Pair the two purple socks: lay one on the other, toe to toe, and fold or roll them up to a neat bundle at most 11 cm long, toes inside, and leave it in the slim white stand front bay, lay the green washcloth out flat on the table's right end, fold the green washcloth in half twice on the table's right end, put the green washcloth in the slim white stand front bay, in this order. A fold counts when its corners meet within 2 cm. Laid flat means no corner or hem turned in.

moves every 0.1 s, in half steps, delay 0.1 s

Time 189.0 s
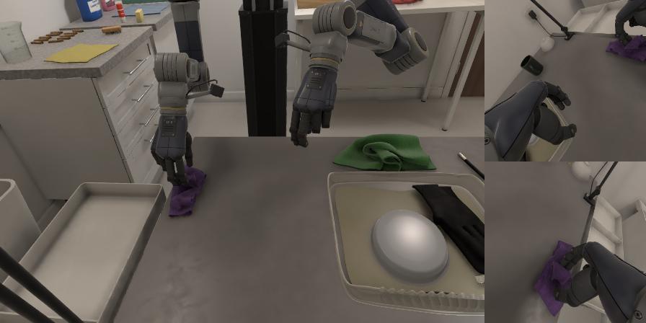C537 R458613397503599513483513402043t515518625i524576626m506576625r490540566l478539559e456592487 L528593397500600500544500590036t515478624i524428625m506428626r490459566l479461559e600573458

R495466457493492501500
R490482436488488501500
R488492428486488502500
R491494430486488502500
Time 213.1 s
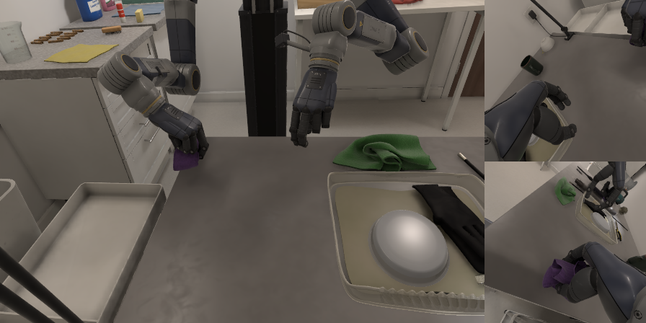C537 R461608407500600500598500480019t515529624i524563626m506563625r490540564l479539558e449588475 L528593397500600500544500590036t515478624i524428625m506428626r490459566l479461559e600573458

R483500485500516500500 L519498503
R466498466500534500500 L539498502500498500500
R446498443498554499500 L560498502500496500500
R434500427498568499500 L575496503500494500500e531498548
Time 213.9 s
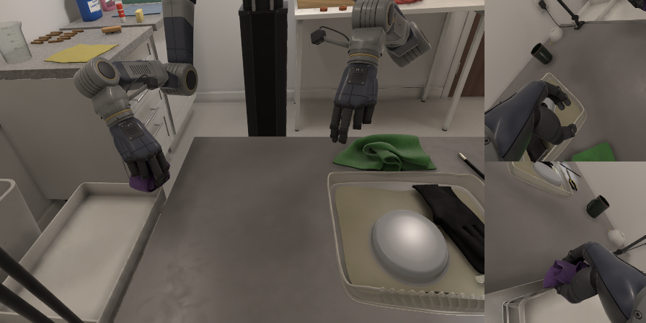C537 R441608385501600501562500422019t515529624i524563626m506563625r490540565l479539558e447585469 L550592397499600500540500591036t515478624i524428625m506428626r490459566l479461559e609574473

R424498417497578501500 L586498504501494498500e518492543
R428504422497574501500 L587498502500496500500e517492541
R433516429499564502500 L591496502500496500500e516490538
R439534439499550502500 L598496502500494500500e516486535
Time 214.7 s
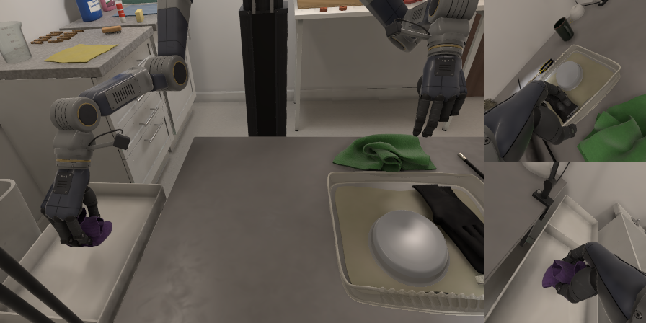C537 R413620355501600501480501402019t515529624i524563626m506563625r490540565l479539558e444574453 L592591397500600500532500595036t515478624i524428625m506428626r490459566l479461559e616569491

R487562491 L582496502500494500500e513484509
R494550499499502502500 L564496502
R499532502 L541496503498498499500
R501516503t500497501i500503501m500503501l500500501 L521498502
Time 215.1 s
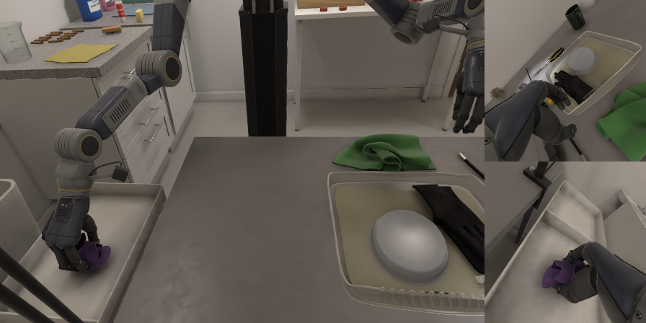C537 R410633352501600500475500403019t515529624i524563626m506563625r490540565l479539558e441570450 L610591397499600500529500596036t515478624i524428625m506428626r490459566l479461559e619566494

R501506503t500485502i501516502m500516502
Rt500471501i500530501m500531501r500500501 L499498502
Rt500469499i500530499m500526500
Rt500473498i499521498m500522498
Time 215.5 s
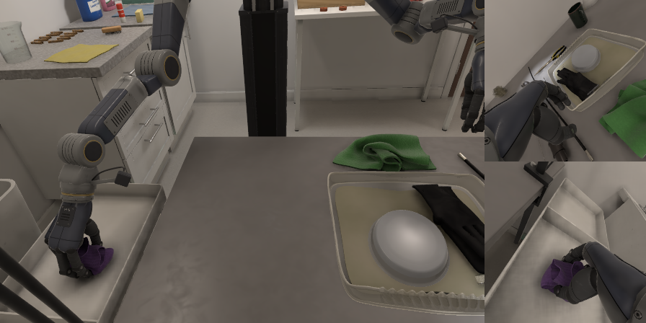C537 R410635352500600500475500403045t515517626i525578628m506577627r490540565l479539559e441569449 L613591397500600500528500596036t515478624i524428625m506428626r490459566l479461559e619566494

Rt500482497
Rt500488497
hold
R499490502t500499500i500502500m500503500
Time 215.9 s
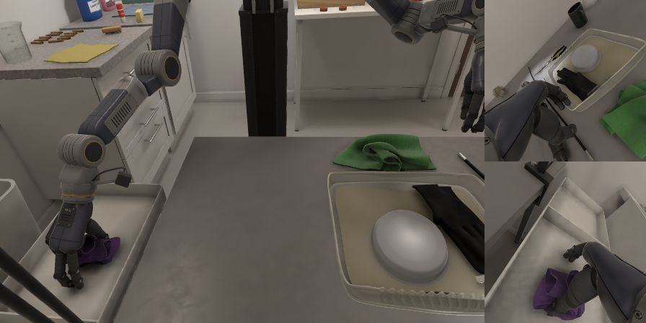C537 R410636352500600500475500403094t515489623i524599626m506598625r490540566l479539559e441569449 L613591397500600500528500596036t515478624i524428625m506428626r490459566l479461559e619566494

R499474502t500504502m500503500
R502448505t500506502m500502500
R505420512
R512408524t500503501
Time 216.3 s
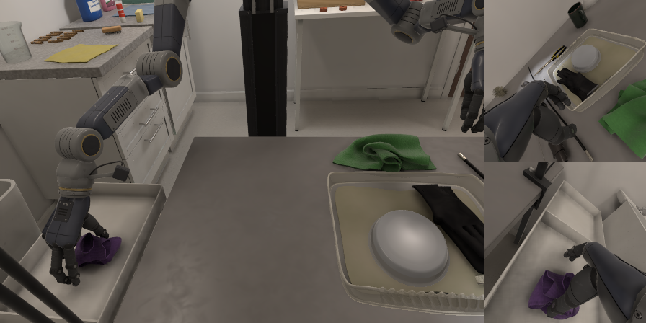C537 R410630352500600500475500403096t515490624i524601626m506601625r490540566l479539559e442571451 L613591397500600500528500596036t515478624i524428625m506428626r490459566l479461559e619566494

R522410541
R525426542
R519450533
R510474521
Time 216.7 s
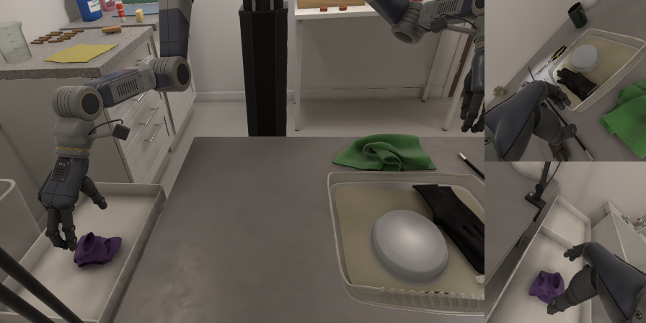C537 R414611359500600499475499403093t515493625i524601626m506601625r490540566l479539559e446577456 L613591397500600500528500596036t515478624i524428625m506428626r490459566l479461559e619566494

hold
hold
hold
hold
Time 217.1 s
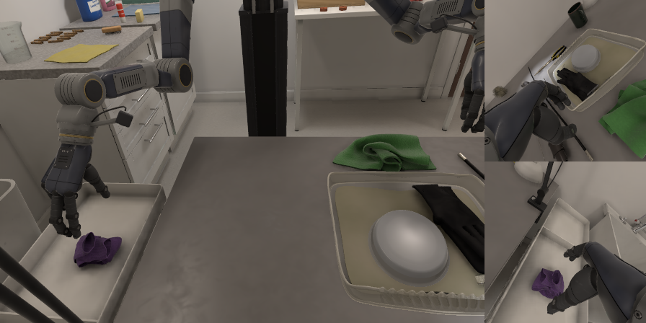C537 R416608361500600500475500403093t515493625i524601626m506601625r490540566l479539559e446578457 L613591397500600500528500596036t515478624i524428625m506428626r490459566l479461559e619566494

hold
R513496509500496500500t500503500i500497500m500496500 L497500505
R533492519500492500500t500511500i500489500m500488500 L496500507
R558488532500486500500 L494502512
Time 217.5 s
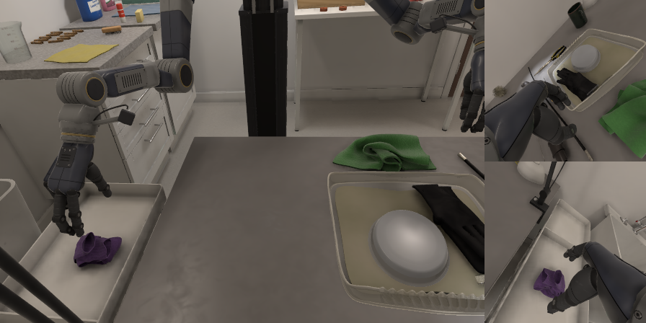C537 R418608363500600500477500403089t515495625i524598626m506599625r490540566l479539559e447578458 L613591398500600500528500596036t515478624i524428625m506428626r490459566l479461559e619566494

R579482543500480500500t500509499i500491499m500488500 L492504516
R591480550500476500500t500509500i500491500m500488500 L491506518
R595482552501474498500t500511500i500490500m500488500 L488506519
R598482551501474498500t500512500i500488500m500493500 L488506519
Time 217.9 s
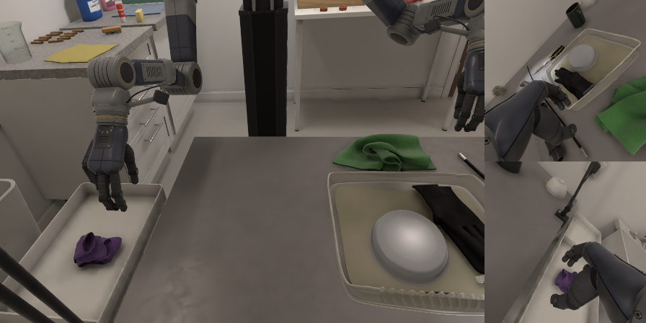C537 R436604372500600499492499400061t515508625i524585626m506583625r490540566l479539559e451584466 L612592401500600500528500596036t515478624i524428625m506428626r490459566l479461559e617568497

R596480550501474498500i500496500m500495500 L489506517
R598480551501474498500t500502500i500495500m500497500 L489506517
R597480553500474500500t500498500i500499500m500499500 L488506519
R597480553500474500500t500507499i500494499m500496499r500500499 L488506519
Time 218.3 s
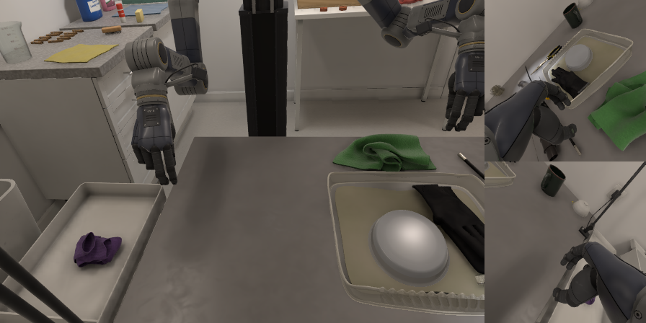C537 R458600383500600499512499401045t515517625i524577626m506576625r490540566l479539559e455588474 L609594404500600500528500596036t515478624i524428625m506428626r490459566l479461559e614570500

R596482550501474498500t500503500i500498500m500498500r499500500 L488506519t500502500i500498500m500498500
R598488546501474498500t500506499i500496499m500497499 L490508520500498500500
R599492543501474498500t500499500i500501500m500500501r500500501 L491508518e477520509
R600500537503472499500 L489510517500496500500e460534499
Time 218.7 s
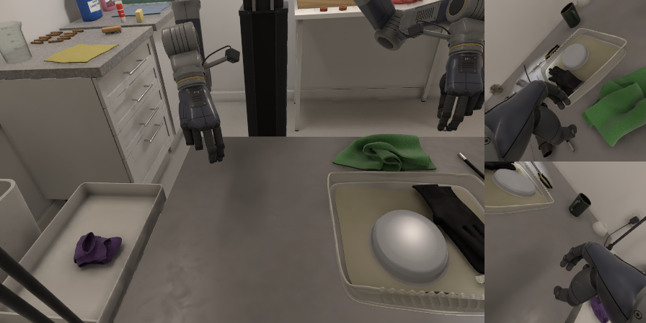C537 R480597393500600499532499405037t515521624i524573625m506573625r490540566l478539559e458590479 L607596408500600499527501596039t515480624i524426626m506426626r490459566l479461559e611573504

R604508529502472501500m500501500 L488510519501494498500e443546493
R606512526500472500500 L488510519501494498500e430550486
R605512528499472497500 L488512519500494500500e425548484
R605512528499472497500 L487512520500492500500e427540485
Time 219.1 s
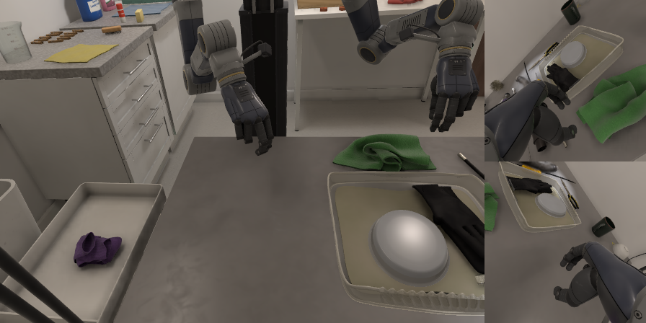C537 R503598400500600500551500414040t515520624i524574625m506574625r490540566l478539559e461590479 L605598412500600499523500597039t515480624i524426626m506426626r490459566l479461559e599582503

R605512528500472500500 L489512521502492501500e433532485
R606512526500472500500 L490512520502494501500e436524485
R606512526498472499500 L488512519501494498500e435520486
R605512528499474497500 L488512519501494498500e437518487
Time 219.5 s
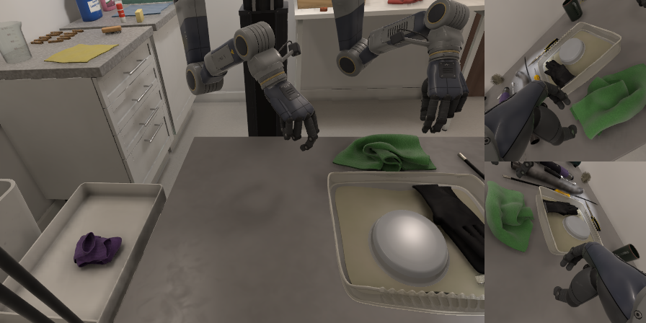C537 R527601405499600500569500427040t515520624i524574625m506574625r490540566l478539559e465588476 L603601416500600500518500598039t515480624i524426626m506426626r490459566l479461559e583590499

R603510527499474497500 L489512521500494500500e439514486
R602510526498474499500 L490512520500494500500e443510488
R594510524500474500500 L491510518500494500500e447506488
R569506518501480498500 L491506513500496500500
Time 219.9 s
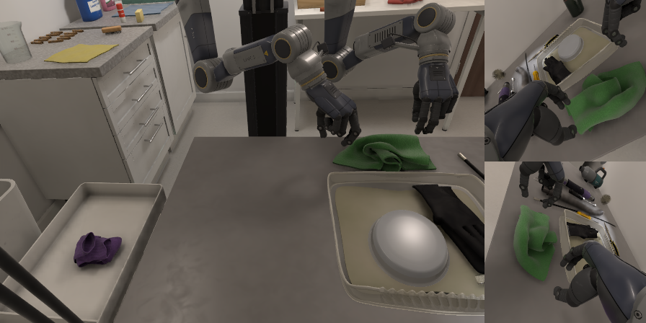C537 R551604411499600500582500443040t515520624i524574625m506574625r490540566l478539559e472584470 L601604420500600500513500599039t515480624i524426626m506426626r490459566l479461559e568593496

R544502511499488497500 L493504510501496498500
R519500507
R503500504 L498498504500500500500
L499498502
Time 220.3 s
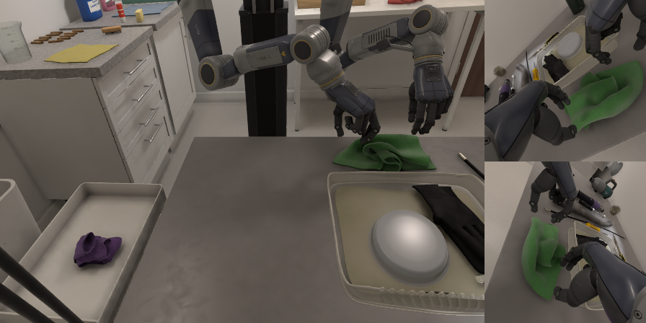C537 R559605413500600500586500449040t515520624i524574625m506574625r490540566l478539559e477581467 L600605421500600500511500599039t515480624i524426626m506426626r490459566l479461559e561593495

hold
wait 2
R497498501
R496498503 L496498503
R496498503
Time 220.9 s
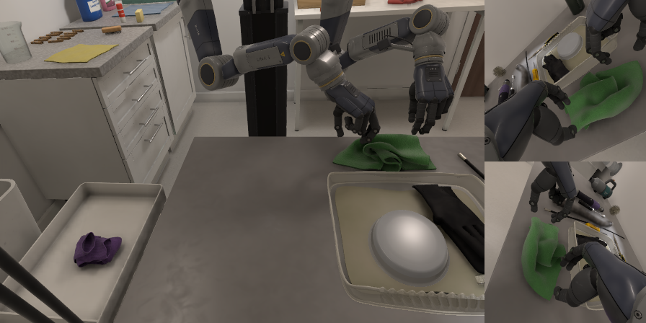C537 R559605413500600500586500449040t515520624i524574625m506574625r490540566l478539559e477581467 L600605421500600500511500599039t515480624i524426626m506426626r490459566l479461559e562593495

hold
hold
R497512501 L499512502
R496530503 L499528502
